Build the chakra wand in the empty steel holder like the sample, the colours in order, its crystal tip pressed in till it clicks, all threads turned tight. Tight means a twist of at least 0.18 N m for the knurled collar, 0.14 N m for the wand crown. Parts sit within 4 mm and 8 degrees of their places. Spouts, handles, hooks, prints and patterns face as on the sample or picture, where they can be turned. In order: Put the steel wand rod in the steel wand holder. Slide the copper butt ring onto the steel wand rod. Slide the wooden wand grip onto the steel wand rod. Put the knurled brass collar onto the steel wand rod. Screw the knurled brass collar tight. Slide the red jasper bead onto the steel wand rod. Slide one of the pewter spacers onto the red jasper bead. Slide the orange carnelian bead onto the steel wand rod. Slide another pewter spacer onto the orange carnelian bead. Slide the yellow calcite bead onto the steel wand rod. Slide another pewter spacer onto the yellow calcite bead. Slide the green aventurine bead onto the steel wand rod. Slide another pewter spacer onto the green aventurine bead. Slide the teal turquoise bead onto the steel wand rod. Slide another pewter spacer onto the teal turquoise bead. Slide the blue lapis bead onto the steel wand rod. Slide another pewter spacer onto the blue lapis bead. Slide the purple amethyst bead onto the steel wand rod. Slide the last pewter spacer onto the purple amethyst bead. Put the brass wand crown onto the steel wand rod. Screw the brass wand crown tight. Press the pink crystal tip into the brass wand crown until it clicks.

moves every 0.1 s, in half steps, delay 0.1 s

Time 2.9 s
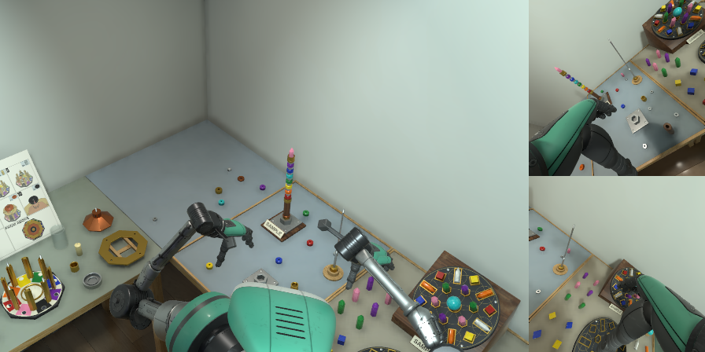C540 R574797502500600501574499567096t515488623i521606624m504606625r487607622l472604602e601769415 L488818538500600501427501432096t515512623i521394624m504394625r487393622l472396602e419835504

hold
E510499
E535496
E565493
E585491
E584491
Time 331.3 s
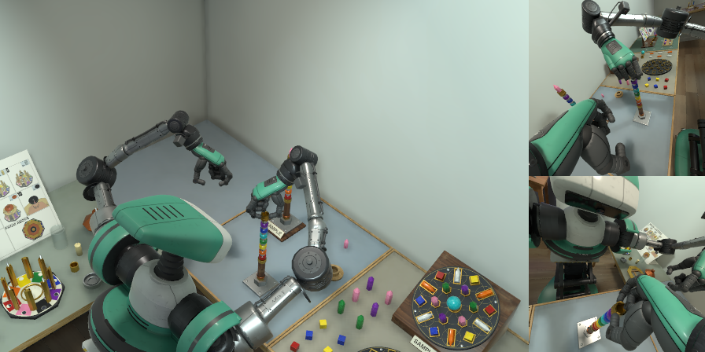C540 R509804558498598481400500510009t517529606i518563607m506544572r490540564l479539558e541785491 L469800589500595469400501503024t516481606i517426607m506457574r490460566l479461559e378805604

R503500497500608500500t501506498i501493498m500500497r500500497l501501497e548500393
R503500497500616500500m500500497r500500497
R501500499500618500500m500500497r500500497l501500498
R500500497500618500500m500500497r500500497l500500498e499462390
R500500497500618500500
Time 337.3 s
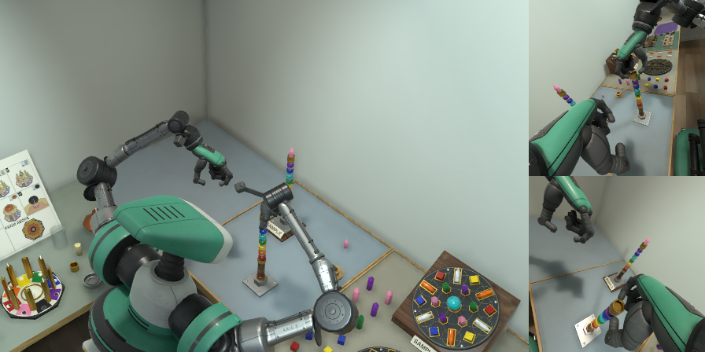C540 R509804558481598499502501600019t516523607i517570608m507543573r490540563l478539556e552790463 L469800589500595469400501503024t516481606i517426607m506457574r490460566l479461559e379805604

R500498503501388501500r500500502l500500502
R500498503501388501500r500500502
R497500503501388501500
R497500503501390501500t501503500i501497500m500500501r500501502l501500502e471516598
R499500501501394501500t501505500i501494500
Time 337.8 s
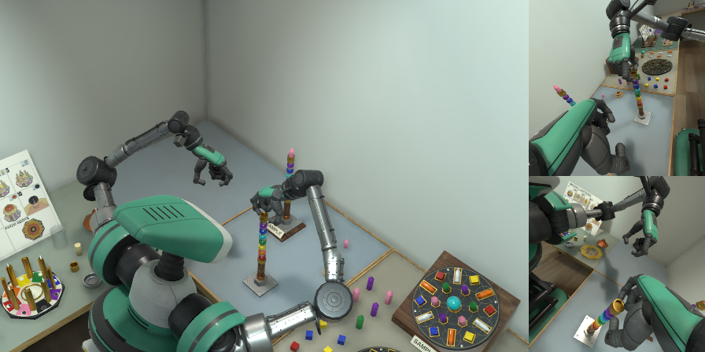C540 R510804558489598484417500556018t516523607i517570608m507544574r490540565l478539559e549798483 L469800589499595469400500503024t516481606i517426607m506457574r490460566l479461559e378805604

R497500500500402500500
R497500500501424499500i500494500e458490565
R499498499501448499500t500502500i500494500
R500498497500474497500t500501500i500499500e483484517
R500500497499490499500t500500499i501498498m500500499r500500499l500500499
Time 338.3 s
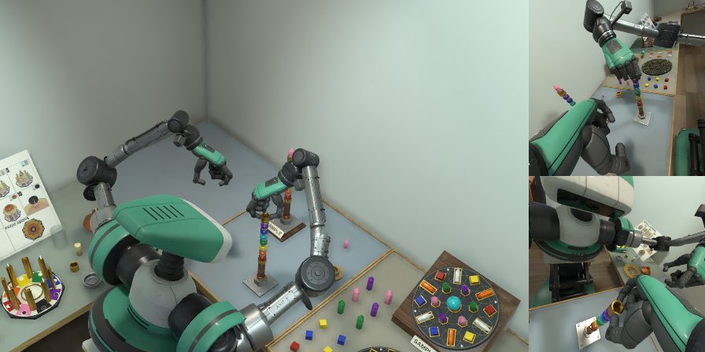C540 R509804558499598481400499500011t517527607i518563609m507544575r490541566l479539560e541797498 L469800589500595469400501503024t516481606i517426607m506457574r490460566l479461559e379805604

Rt500503498i501496497m500500497r500500497l500500498
R500500500t500505497i501493496l500500497
Rt500504498i501495498m500500497r500500497l501500497
Rt500503499i501495499m500500497r499500497
R500500500500502500500t500502499m500500497l501501498
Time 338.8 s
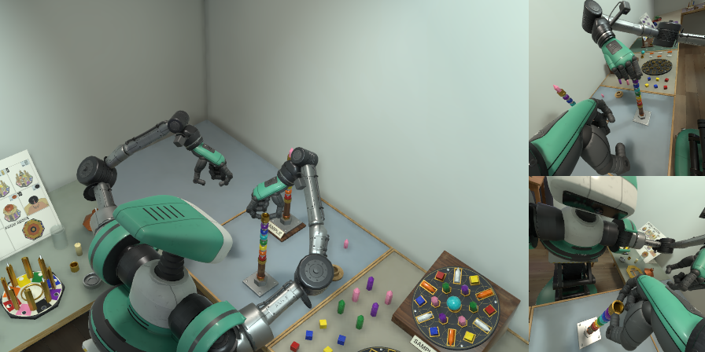C540 R510804558500598481400500498010t518529606i518563608m507544571r490540563l479539556e540796499 L469800589499595469400501503024t516481606i517426607m506457574r490460566l479461559e378805604

R500500500500514500500m500500497r500500497l500500498
R501500499500532500500m500500497l500500498
R501500499500558500500r500501498l500501498
R501500499500582500500e543500425
R503500497500598500500t500502499m500501498r500501499
